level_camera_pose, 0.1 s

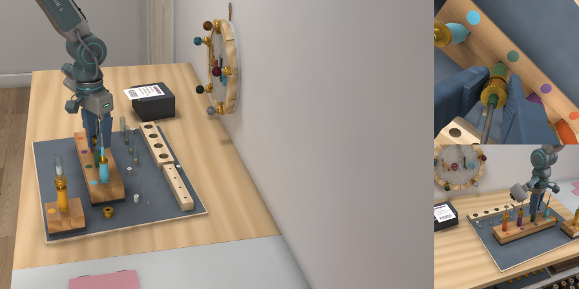R -277 705 1193, 1 100 0, -74 1 67, 21. Base. Camera 822, 2 51 86, 100 -4 0
R431676548501600500426501567021 B500500500

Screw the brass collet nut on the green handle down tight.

R432677549500600500468500595000
